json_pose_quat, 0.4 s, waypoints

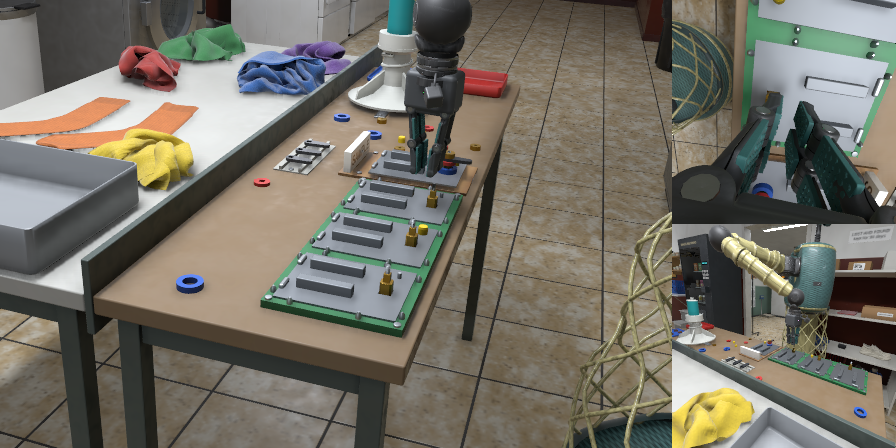R 560 -203 89, -1 1 -100, 74 -68 -1, 15. Camera 1073 864 515, -29 -86 -42, -95 30 5
{"arm": {"position": [0.560, -0.203, 0.089], "rotation": [0.004, -0.916, -0.401, 0.002], "gripper": 0.015}}

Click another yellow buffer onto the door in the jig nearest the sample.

{"arm": {"position": [0.501, -0.339, 0.089], "rotation": [0.001, -0.983, -0.181, 0.002]}}
